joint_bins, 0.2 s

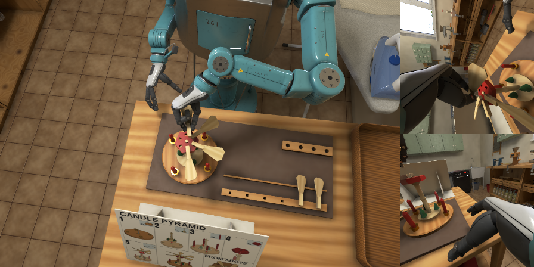R joints -28 0 -3 144 6 -49 52, 367 -168 85, 46 59 -66, 81 -59 4, 96, tips 15 -12 123, 21 106 124, 4 106 125. L joints 90 18 -78 110 41 -75 11, 522 -33 259, 59 20 -78, -35 94 -3, 1, tips 15 -35 125, 16 -56 126, 7 -45 63. Torso joints 301. Base. Camera 793 92 1034, -32 -10 -94, -23 97 -3

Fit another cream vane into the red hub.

128 128 128 128 128 128 128 255 128 128 128 128 128 128 128 128 128 124 119 124 129 118 122 138 0 128 128 128 128 128 128 128 128 128 128 128 128 128
